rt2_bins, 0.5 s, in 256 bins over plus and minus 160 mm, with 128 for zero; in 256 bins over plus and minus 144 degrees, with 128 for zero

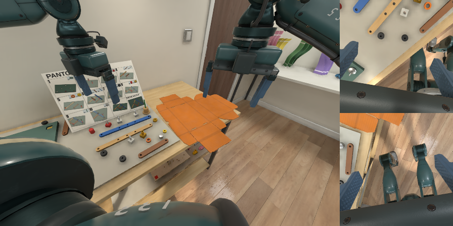R 417 -4 301, 0 0 -100, 0 -100 0, 110. L 306 356 282, 0 0 -100, 0 -100 0, 110. Base. Camera 108 35 459, 72 31 -63, 40 -92 0

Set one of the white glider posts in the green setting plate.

0 128 128 128 128 128 128 0 128 128 128 128 128 128 0 128 132 127
